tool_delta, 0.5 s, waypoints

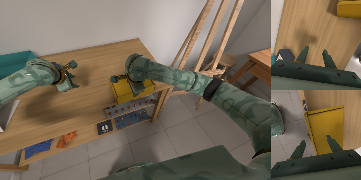R -17 436 343, -14 94 31, -39 -34 85, 72. L -322 428 382, -1 83 56, 42 51 -75, 48. Base. Head -13 53. Camera 554, 0 80 60, 100 0 0

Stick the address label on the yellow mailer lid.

R500500500 L389435510547488509489 B500500500 E500500
